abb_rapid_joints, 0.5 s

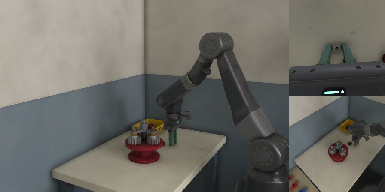R joints 23 39 87 0 54 -15, 489 -253 814, 0 0 -100, 13 99 0, 28. Torso joints 349. Base. Camera 103 1085 1347, 36 -91 -21, -93 -37 -1
MoveAbsJ [23.0,39.4,87.2,0.1,53.5,-15.5], vmax, fine, tool0;
g_MoveTo 27.9;
Set_torso [348.6];
Set_base [0.0,0.0,0.0];

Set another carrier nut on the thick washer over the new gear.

MoveAbsJ [23.1,37.9,86.4,0.1,55.9,-18.1], vmax, fine, tool0;
g_MoveTo 0.0;
